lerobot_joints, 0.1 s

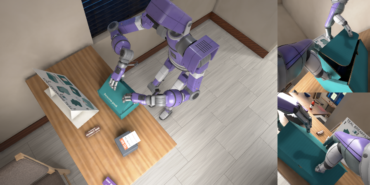R joints 73 46 -62 132 30 -81 57, 457 -86 162, 10 2 -99, 95 28 11, 75, tips 15 2 125, 21 96 127, 4 89 126, -12 88 122. L joints 23 13 -6 123 -127 56 145, 467 49 142, 40 -43 -81, -56 59 -59, 69, tips 13 -4 124, 21 -89 125, 4 -87 126, -13 -83 121. Torso joints 443. Base. Camera 769 497 1291, -30 -35 -89, -78 62 2
{"right_j1.pos": 73.4, "right_j2.pos": 46.4, "right_j3.pos": -61.9, "right_j4.pos": 132.1, "right_j5.pos": 30.0, "right_j6.pos": -81.5, "right_j7.pos": 57.0, "right_grip.pos": 78, "right_thumb_x.pos": 14.8, "right_thumb_y.pos": 2.1, "right_thumb_z.pos": 125.0, "right_index_x.pos": 20.7, "right_index_y.pos": 95.5, "right_index_z.pos": 126.5, "right_middle_x.pos": 4.2, "right_middle_y.pos": 88.5, "right_middle_z.pos": 125.6, "right_ring_x.pos": -12.4, "right_ring_y.pos": 88.3, "right_ring_z.pos": 121.9, "left_j1.pos": 23.2, "left_j2.pos": 12.7, "left_j3.pos": -5.7, "left_j4.pos": 122.9, "left_j5.pos": -126.6, "left_j6.pos": 56.3, "left_j7.pos": 144.9, "left_grip.pos": 72, "left_thumb_x.pos": 13.3, "left_thumb_y.pos": -3.9, "left_thumb_z.pos": 124.2, "left_index_x.pos": 21.0, "left_index_y.pos": -89.1, "left_index_z.pos": 125.3, "left_middle_x.pos": 3.8, "left_middle_y.pos": -87.3, "left_middle_z.pos": 125.5, "left_ring_x.pos": -12.6, "left_ring_y.pos": -83.4, "left_ring_z.pos": 121.3, "t1.pos": 442.7, "forward.pos": 0.0, "left.pos": 0.0, "turn_left.pos": 0.0}

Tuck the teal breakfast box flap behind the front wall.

{"right_j1.pos": 70.8, "right_j2.pos": 47.7, "right_j3.pos": -62.6, "right_j4.pos": 133.3, "right_j5.pos": 23.9, "right_j6.pos": -77.8, "right_j7.pos": 58.5, "right_grip.pos": 70, "right_thumb_x.pos": 15.2, "right_thumb_y.pos": 9.1, "right_thumb_z.pos": 124.5, "right_index_x.pos": 20.7, "right_index_y.pos": 93.2, "right_index_z.pos": 125.9, "right_middle_x.pos": 4.2, "right_middle_y.pos": 89.7, "right_middle_z.pos": 124.6, "right_ring_x.pos": -12.4, "right_ring_y.pos": 89.9, "right_ring_z.pos": 121.8, "left_j1.pos": 23.2, "left_j2.pos": 12.7, "left_j3.pos": -5.7, "left_j4.pos": 122.8, "left_j5.pos": -126.6, "left_j6.pos": 56.3, "left_j7.pos": 144.9, "left_grip.pos": 76, "left_thumb_x.pos": 14.4, "left_thumb_y.pos": -2.8, "left_thumb_z.pos": 124.2, "left_index_x.pos": 21.0, "left_index_y.pos": -90.0, "left_index_z.pos": 125.3, "left_middle_x.pos": 3.8, "left_middle_y.pos": -90.9, "left_middle_z.pos": 125.5, "left_ring_x.pos": -12.6, "left_ring_y.pos": -90.0, "left_ring_z.pos": 121.3, "t1.pos": 442.5, "forward.pos": 0.0, "left.pos": 0.0, "turn_left.pos": 0.0}
